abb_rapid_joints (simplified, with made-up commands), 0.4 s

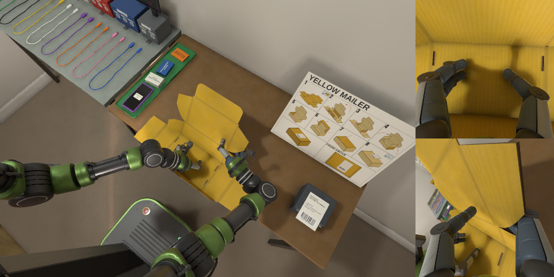R joints 16 15 50 91 -97 19, 590 -130 908, 59 70 -40, 44 -69 -57, 29, tips 0 -24 146, 12 23 147, -12 22 146. L joints -32 -4 85 29 -43 93, 482 -22 823, 51 4 -86, -4 -100 -7, 66, tips 0 43 146, 12 -39 146, -12 -42 147. Torso joints 746. Base. Camera 291 -267 1757, 29 24 -93, 59 -80 -2
T_ROB_R: MoveAbsJ [15.7,14.6,50.5,90.7,-96.9,19.3], v10, fine, tool0;
T_ROB_R: g_MoveTo 28.8;
T_ROB_R: Set_thumb [0.0,-23.7,145.6];
T_ROB_R: Set_index [11.5,22.8,147.1];
T_ROB_R: Set_middle [-11.5,21.7,146.2];
T_ROB_L: MoveAbsJ [-32.0,-4.1,85.0,28.5,-42.8,93.1], v10, fine, tool0;
T_ROB_L: g_MoveTo 66.0;
T_ROB_L: Set_thumb [0.0,42.6,146.0];
T_ROB_L: Set_index [11.5,-39.1,146.3];
T_ROB_L: Set_middle [-11.5,-42.0,147.2];
Set_torso [746.3];
Set_base [0.0,0.0,0.0];

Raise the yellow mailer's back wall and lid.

T_ROB_R: MoveAbsJ [14.6,15.0,49.8,94.2,-91.2,26.2], v50, fine, tool0;
T_ROB_R: g_MoveTo 28.1;
T_ROB_R: Set_thumb [0.0,-23.3,145.9];
T_ROB_R: Set_index [11.5,22.6,147.2];
T_ROB_R: Set_middle [-11.5,21.4,147.2];
T_ROB_L: MoveAbsJ [-26.5,-6.1,91.9,26.0,-48.8,105.4], v80, fine, tool0;
T_ROB_L: g_MoveTo 68.6;
T_ROB_L: Set_thumb [0.0,43.4,145.3];
T_ROB_L: Set_index [11.5,-39.7,146.1];
T_ROB_L: Set_middle [-11.5,-40.3,146.5];
Set_base [0.0,-0.1,0.0];
